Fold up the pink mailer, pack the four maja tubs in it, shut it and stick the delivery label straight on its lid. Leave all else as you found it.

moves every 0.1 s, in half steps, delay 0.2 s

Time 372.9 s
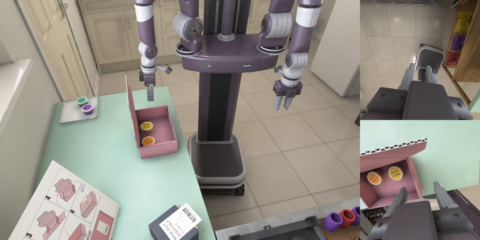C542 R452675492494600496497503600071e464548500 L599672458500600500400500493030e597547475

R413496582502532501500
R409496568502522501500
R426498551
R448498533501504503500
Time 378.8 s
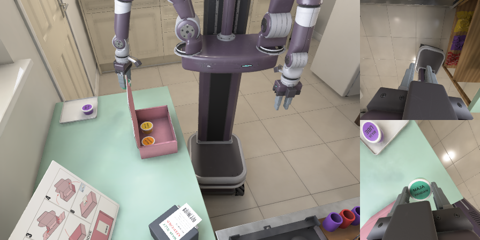C542 R424676516492600500526502596059e454551514 L599672458501600500400501493030e597547475

R588486429499476497500e550478454
R580492415499466497500e552486446
R572494406499460497500
R564498399499456497500
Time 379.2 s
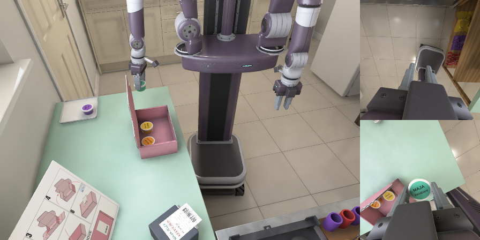C542 R443673502492600498513503599059e463547504 L599672458500600500400500493030e597547476

R555500394499454497500
R548504390498456499500
R544506390498460499500
R542510390496464499500
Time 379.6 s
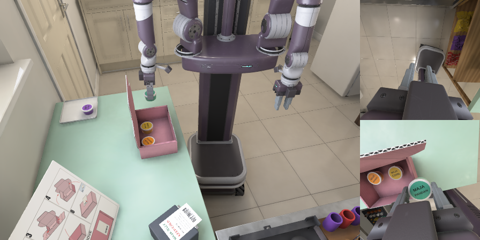C542 R456674482494600496480503598059e469548488 L599672458500600500400501493030e597547476

R540514389494468500500
R538518395494472500500
R536522400496478501500e528530438 Le499500502
R530526413496480501500e521532439
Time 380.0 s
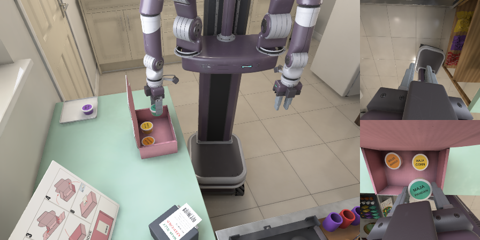C542 R464679459496600493456504590059e476554474 L599672457500600500400500493030e597547476

R524528430496482501500e522534461 Le500498494
R516516459e516524484
R507502486e508506501
Re504500506
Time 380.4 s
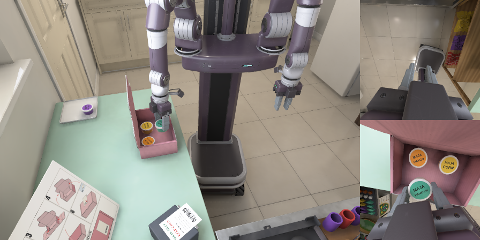C542 R470685443496600491445505583059e479560463 L599672457500600501400500493030e597547476

hold
hold
hold
hold
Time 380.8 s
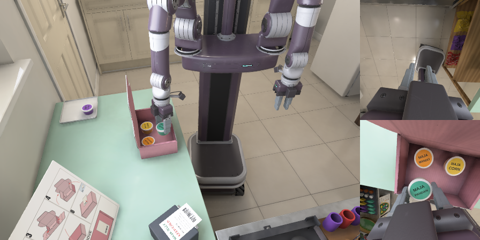C542 R470685442496599490444506583059e479560464 L599672458500600500400500492030e597547476

hold
hold
R499498504
hold
hold
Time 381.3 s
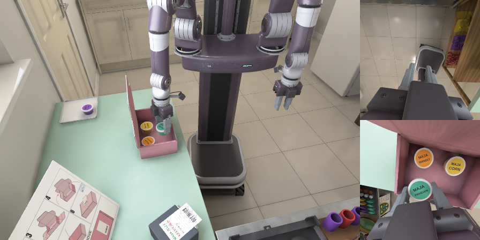C542 R470685442496599490444506583059e479560464 L599672457500600500400500493030e597547476

hold
R503524503500498500500
R504550501
R502560501
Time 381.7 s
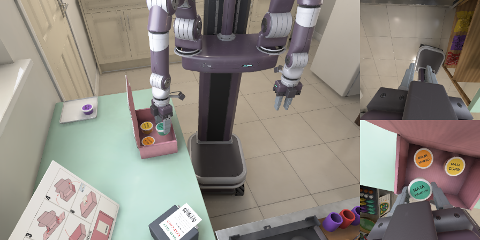C542 R471689442496600491444506583059e479562463 L600672457500600500400500493030e597547476

R500560500
R500548500
R501532503499500502512
R501514503
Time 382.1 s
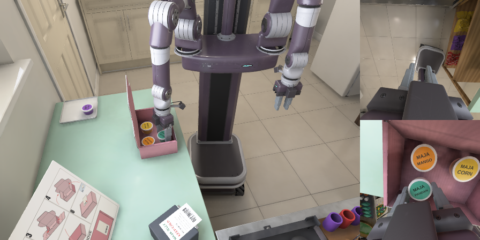C542 R470702442496600491444506582059e479575463 L599672457500600500400500493030e597547476

hold
R499498502498500499500
R499498502
hold
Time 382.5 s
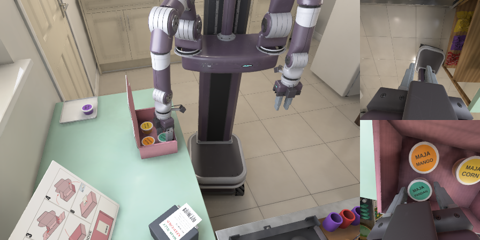C542 R470703442496599490444506582071e479577463 L599672457500600500400500493030e597547476

hold
hold
R502466501
R500434506
